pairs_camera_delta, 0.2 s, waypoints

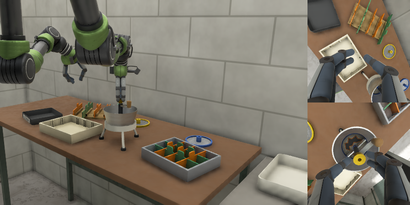R -144 -22 1244, -1 100 10, 11 10 -99, 36, tips 0 -27 146, 12 26 147, -12 27 146. L -372 -114 1379, 5 80 59, 95 -21 22, 22, tips 0 20 145, 12 -19 146, -12 -19 146. Base. Camera 497, 3 -97 -25

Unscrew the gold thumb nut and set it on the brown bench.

R: position x=+0 y=+3 z=+0 grip=-11 thumb thumb_x=+0 thumb_y=+6 thumb_z=+0 index index_x=+0 index_y=-6 index_z=+0 middle middle_x=+0 middle_y=-4 middle_z=+1 | L: position x=+0 y=+0 z=+0 rotation rx=+0.0 ry=+0.0 rz=-0.1 grip=-1 thumb thumb_x=+0 thumb_y=+0 thumb_z=+0 index index_x=+0 index_y=+0 index_z=+0 middle middle_x=+0 middle_y=+0 middle_z=+0 | base forward=+0 left=+0 turn_left=+0.0
